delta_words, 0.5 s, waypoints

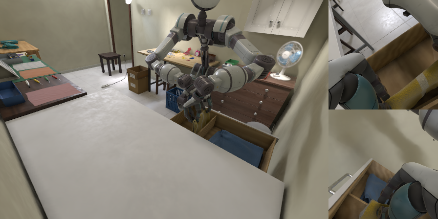R 328 568 884, 28 93 -24, 70 -37 -61, 5, tips 23 51 151, 30 76 154, 5 77 155. L 223 563 755, 28 93 -25, 70 -37 -61, 5, tips 22 -37 153, 28 -62 154, 5 -62 155. Base. Camera 736, 3 55 83, 100 -5 0

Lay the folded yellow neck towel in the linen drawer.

R left 25 down 76 away 24 tipaway 7 tipleft 8 close 5t501519492i500486495m501491497 L left 28 down 75 away 22 tipaway 7 tipleft 8 close 5t502473492i501518492m502510494 B500500500
